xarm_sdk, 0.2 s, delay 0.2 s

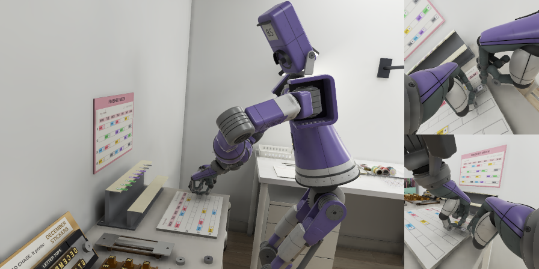R 406 95 38, 20 67 -72, 83 28 49, 0, tips 21 44 80, 17 48 124, 6 43 74, -10 40 66. L 409 145 18, 5 5 -100, -100 -2 -5, 0, tips 18 -34 107, 19 -55 108, 7 -43 69, -10 -41 61. Base. Camera 246 1287 519, 14 -97 -21, -98 -16 8
right.set_servo_cartesian([406.3, 94.6, 38.2, 145.6, -29.6, 127.2])
right.set_gripper_position(0)
right.move_thumb(21.0, 44.3, 80.4)
right.move_index(17.2, 47.7, 124.4)
right.move_middle(5.9, 43.4, 74.3)
right.move_ring(-10.0, 40.4, 66.5)
left.set_servo_cartesian([409.0, 145.1, 18.3, -177.0, 2.5, -88.4])
left.set_gripper_position(1)
left.move_thumb(17.7, -33.9, 106.6)
left.move_index(18.7, -54.7, 108.2)
left.move_middle(6.7, -43.3, 68.5)
left.move_ring(-9.9, -41.4, 60.9)
base.move(0.0, 0.0, 0.0)

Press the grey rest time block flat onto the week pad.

right.set_servo_cartesian([405.9, 99.7, 36.8, 145.6, -29.6, 127.2])
right.move_thumb(20.9, 44.4, 80.4)
right.move_index(17.3, 47.0, 124.6)
right.move_middle(5.9, 43.4, 74.2)
right.move_ring(-10.0, 40.4, 66.4)
left.set_servo_cartesian([409.4, 145.2, 16.6, -177.0, 2.5, -88.1])
left.set_gripper_position(0)
left.move_thumb(17.7, -35.2, 105.5)
left.move_index(19.1, -51.8, 106.7)
left.move_middle(6.7, -43.3, 68.8)
left.move_ring(-9.9, -41.5, 61.0)
